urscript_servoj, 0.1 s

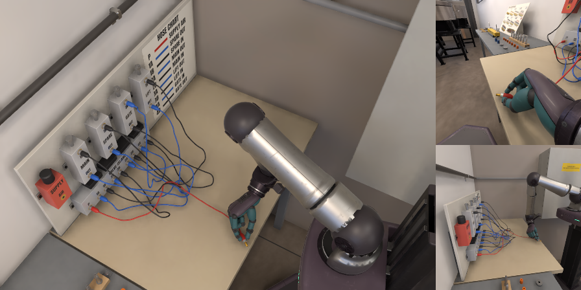R joints 26 71 -25 109 -101 -81 42, 326 -74 20, -24 58 -78, 83 54 15, 2, tips 15 35 124, 16 59 125, 6 45 63, -10 43 57, -22 41 52. Torso joints 790. Base. Camera 245 507 1280, 16 -57 -80, -96 -27 0
servoj([0.4473, 1.2450, -0.4350, 1.9039, -1.7625, -1.4146, 0.7309])
rq_move(250)
set_thumb([0.015, 0.035, 0.124])
set_index([0.016, 0.059, 0.125])
set_middle([0.006, 0.045, 0.063])
set_ring([-0.010, 0.043, 0.057])
set_little([-0.022, 0.041, 0.052])
set_torso([0.790])
set_base([0.000, 0.000, 0.0000])

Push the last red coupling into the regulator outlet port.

servoj([0.5630, 1.2720, -0.4236, 1.9886, -1.6740, -1.4436, 0.6407])
rq_move(255)
set_thumb([0.016, 0.041, 0.123])
set_index([0.017, 0.054, 0.124])
set_middle([0.006, 0.045, 0.064])
set_ring([-0.010, 0.043, 0.056])
set_little([-0.021, 0.041, 0.052])
set_base([0.000, 0.000, -0.0001])
